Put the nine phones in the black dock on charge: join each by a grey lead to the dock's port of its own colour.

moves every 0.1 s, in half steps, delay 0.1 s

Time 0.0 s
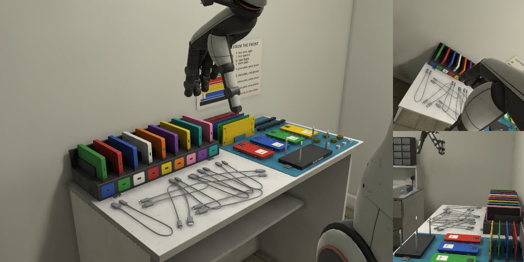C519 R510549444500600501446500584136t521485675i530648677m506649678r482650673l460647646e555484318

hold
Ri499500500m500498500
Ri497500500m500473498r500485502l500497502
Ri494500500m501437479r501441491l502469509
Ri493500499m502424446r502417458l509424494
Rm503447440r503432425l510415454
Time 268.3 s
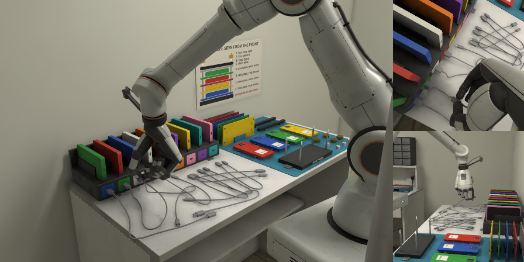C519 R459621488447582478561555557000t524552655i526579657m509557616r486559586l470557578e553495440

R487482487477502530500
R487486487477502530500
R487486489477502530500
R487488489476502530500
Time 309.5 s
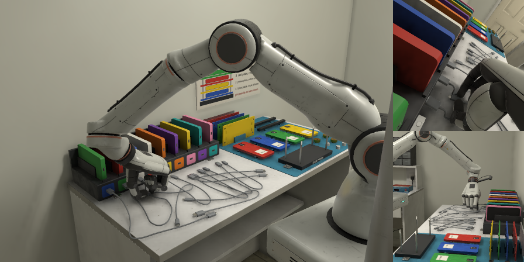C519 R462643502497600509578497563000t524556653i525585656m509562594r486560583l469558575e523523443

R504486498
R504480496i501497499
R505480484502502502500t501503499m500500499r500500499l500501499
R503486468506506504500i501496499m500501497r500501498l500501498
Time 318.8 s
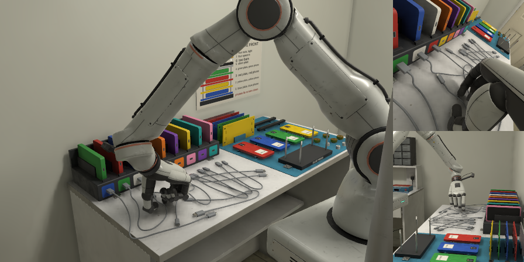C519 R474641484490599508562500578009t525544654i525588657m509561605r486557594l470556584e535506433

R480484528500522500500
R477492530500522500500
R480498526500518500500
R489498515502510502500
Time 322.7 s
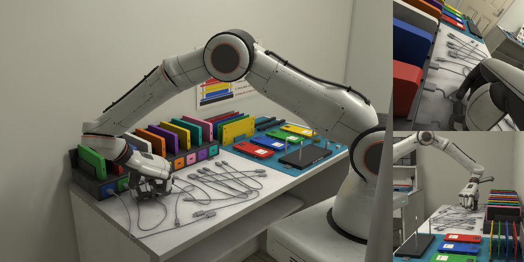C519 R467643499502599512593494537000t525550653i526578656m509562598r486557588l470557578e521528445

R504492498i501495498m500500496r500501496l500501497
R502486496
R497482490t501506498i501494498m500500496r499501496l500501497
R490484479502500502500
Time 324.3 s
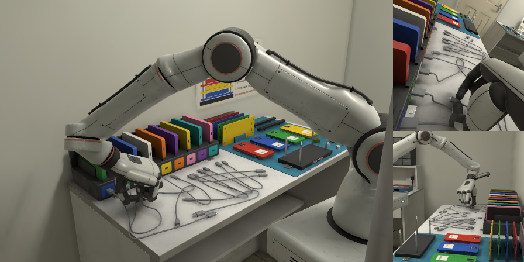C519 R459639487498598518594496535000t524551654i526578657m509564589r486561580l469559573e519527438

R486506497500508500500
R492506497500504500500
R498506500
R502506500
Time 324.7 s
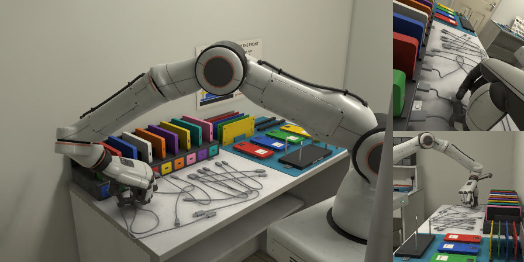C519 R456641487500598518595494531000t524551654i526578657m509564589r486561580l469559573e516533438

R502504500
hold
hold
hold
R504500500
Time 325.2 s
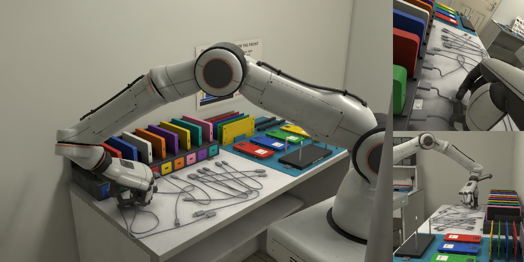C519 R456642487500598518595495531000t524551654i526578657m509564589r486561580l469559573e515534439

R504502500
R502504498
R502504498
R502504498
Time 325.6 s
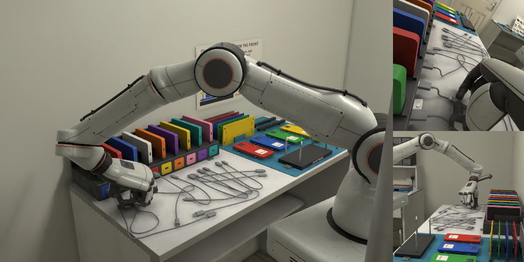C519 R456643487500598518595495531000t524551654i526578657m509564589r486561580l469559573e515534439

R502506500
hold
hold
hold
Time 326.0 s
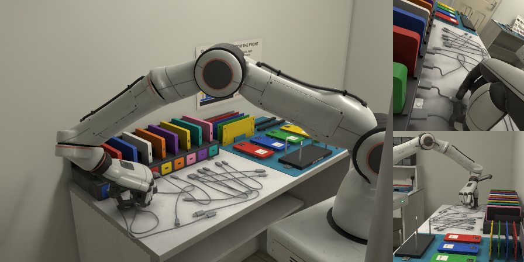C519 R455643487499598518595495531000t524551654i527578656m509564589r486561580l469559573e515535439

Rt501505499
R504506498t500504499i500496498m500500501
Rt500503500i500496499m500499502r500499501l501499501
Ri500497499m500499504r500499503l501499502
Rt500503500m500499505r500499504l501498503
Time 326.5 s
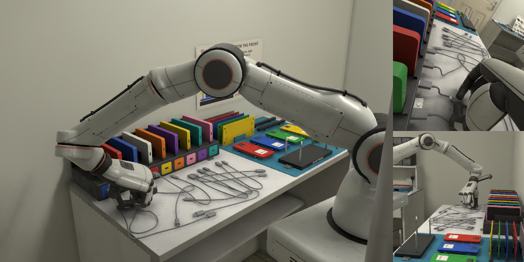C519 R455643487499598518595495531000t524550654i526578656m509563590r486560581l469559573e515535439

Ri500498499m500499505r500499504l501499504
Rt500502500i500498500m500500504r500499504
Rm500500504r500499503l501499503
Rr500499502
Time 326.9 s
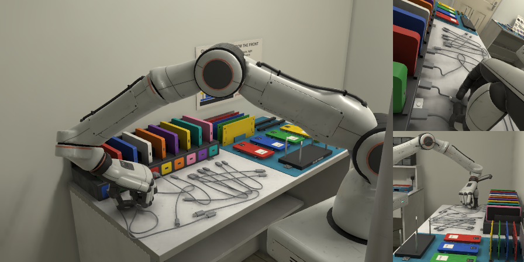C519 R455643487499598518595495531000t524550654i526578656m509562596r486559586l470557577e515534439

Rm500500503r500499502l500499502
Rt501503499
Rt501505499i501495498m499500500r500500499
R504504500t501507498i501493497m500500496r500501496l501501497
R506502500
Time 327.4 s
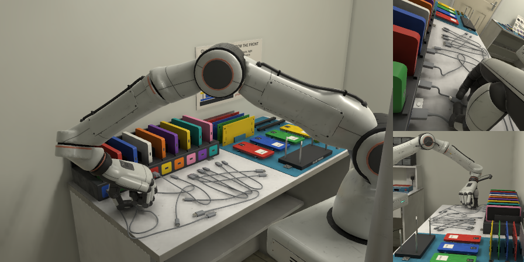C519 R455643487499598518595495531000t524550654i526578657m509562599r486558588l469556580e515534439

Rm500500496r500501496l501501497
Rm500500496r500501496l501501497
hold
Rm500501497r499501497l500501497
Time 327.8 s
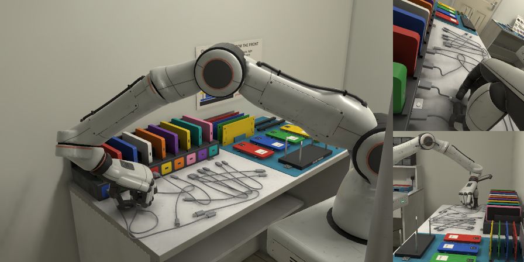C519 R456643487499598518595495531000t524550655i526578657m509562593r486559583l470558575e515534439

hold
Rm500502498r499502498l499501498
R504496498
R504490498
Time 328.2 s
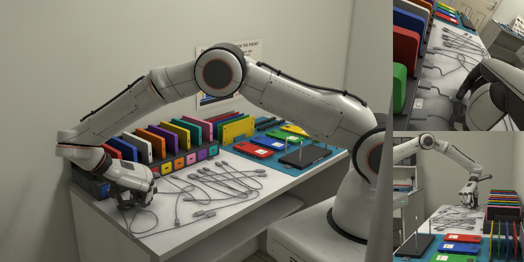C519 R456643487499598518595495531000t524550655i526578657m509564590r485561580l468559572e515534439

R502482500
R502478500
R502482500
hold
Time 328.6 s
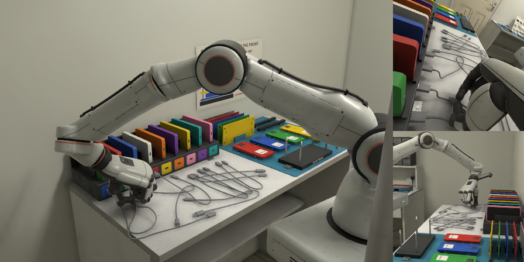C519 R456639487500598518595495531000t524551655i526576656m509564590r485561579l468559572e516533438

hold
hold
hold
hold
R515496507502494500500
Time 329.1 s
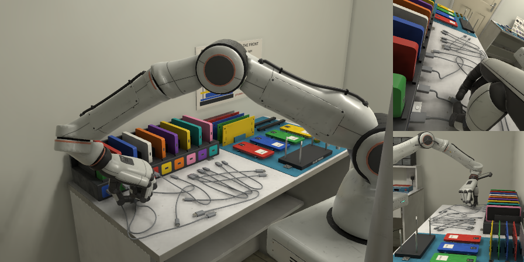C519 R456639487500598518595495531000t524551655i526576656m509564590r485561579l468559572e516533438

R529496516502490500500
R534498521500488500500
R534504521500488500500
R525508514500490500500
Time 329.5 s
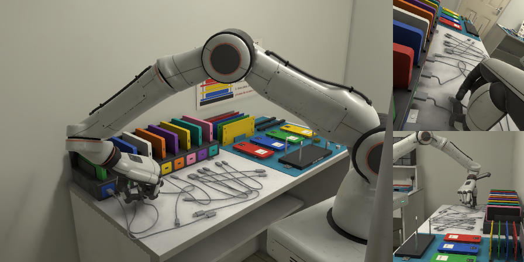C519 R461639491498598519592494538000t524551655i526576656m509564590r485561579l468559572e519527439

R513510507
R506508502
R504508500
hold
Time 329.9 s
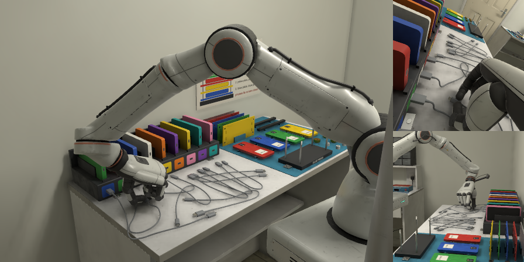C519 R463642492498598518591494541000t524551655i526576656m509564590r485561579l468559572e520525439

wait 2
R502502498t501505498i501496499
Ri500497499m500499501r500499501l501500501
R502504500t500504498m500499503r500499503l502499503
Rt500503498i500498499m500499504r500498504l502499504
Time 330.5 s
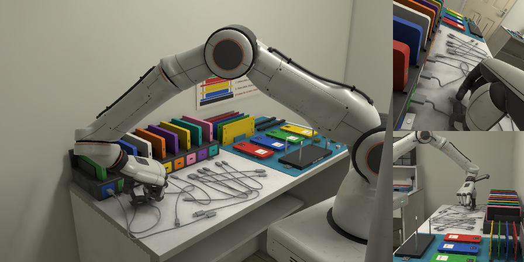C519 R463642492498598519591494541000t524551655i526576656m509564590r485561579l468559572e520525439

R502506498t500503499m500499505r500499504l501499504
Ri500498500m500499505r500499504l501499504
R502506498t500502499m500500505r500499504l501499503
R502508500i500498500m500500504l501499503
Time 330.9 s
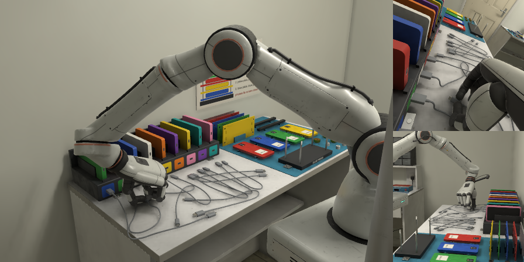C519 R463642492498598519591494541000t524551655i526577656m509562595r486559585l469557577e520525439

Rt500502500r500499502
R502508498m500500502r500499502
Rl500500501
Rm500500502
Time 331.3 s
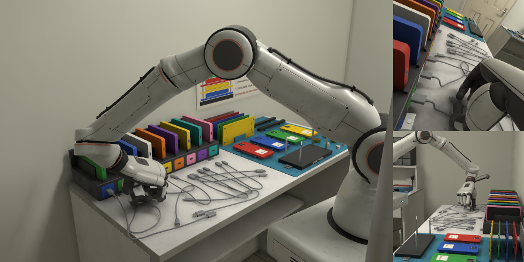C519 R463642492497598519591495540000t524551654i526577656m509562599r486558588l470556580e520526439

Rt500501500r500500501l501500501
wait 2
Rt500503499i500496499
R502504500t501504499i501495499m500500497r500501497l500500498
R502502500m500500496r500501496l500501497
R504500500m500500496l500501497
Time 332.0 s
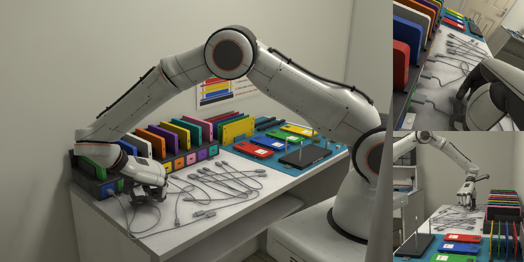C519 R463642492498598519591495541000t524551654i526577656m509562600r486558589l470556581e520526439

R507498507498500500500m500501497r500501497l500501497
R511498517496502498500t500505498m500501497r500501497
R514498525494504498500t501506497i501495497m500501497r500501497l501501497
R514498525494504498500t501507497m500501496r500501497l501501497
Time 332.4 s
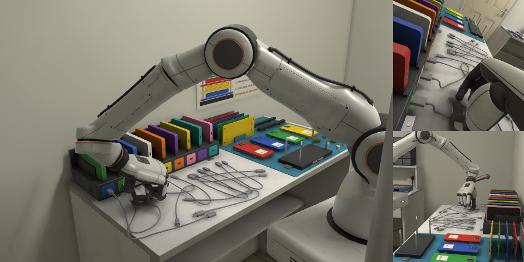C519 R464642494498598517591494540000t524551655i527576657m510563595r486559585l469558577e521525441

R514502523494504498500m500501496r499501497
R513506519496504500500r499501497l500501498
R509506511498502500500
R508508505
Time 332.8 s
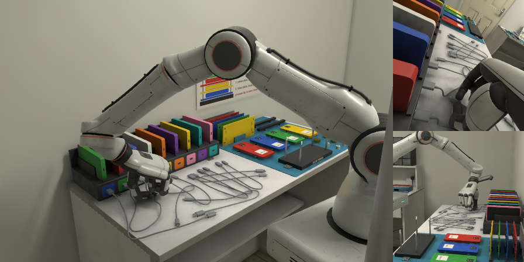C519 R466642498500599513593495538000t524551655i527576656m510564590r485560581l469559574e521526444

hold
hold
Rt500504499i500497499m500500499
R504504502t500501500i500500501m500500501
R504502502t500499500i500501500m500500501
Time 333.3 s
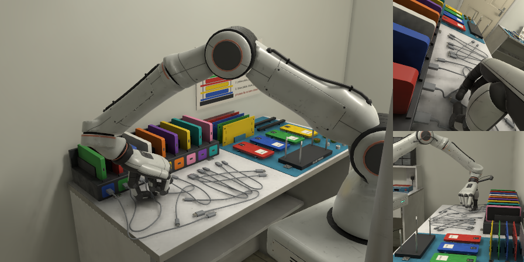C519 R467642499500599513593495538000t524550655i527576656m510564590r485560580l469559573e521526445

R506500500t500498500i500502500m500500501
Rt500497500i500503500
Rt500497500i500503500m500500499
Rt501493500i499509500m500499505r500499502l501498503
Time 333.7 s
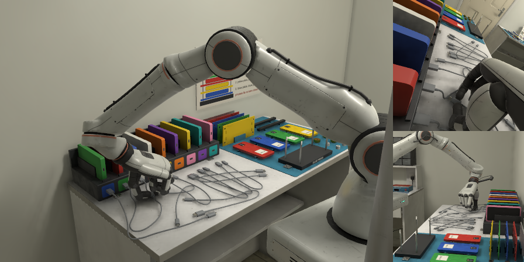C519 R467642499500599513593495537002t524548655i527579656m510564591r485560580l469559573e521526445

R502502500t500496500m499498509r500497509l501497505
R502504500t500499500m499498510l501497508
R502504500t500502500i499502500m499500508r500499504
Rm500499504r500500503l501499505
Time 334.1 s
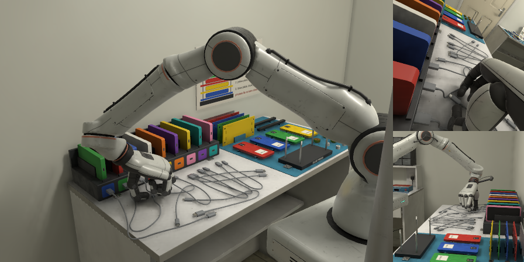C519 R467643499500599513593495537009t524544654i526587656m509561600r486557588l469556580e521527445

Rm500500503r500500503
R504500498t500501501m500500502l501500503
Rm500501502r500500503l500500502
hold
R504502500
hold
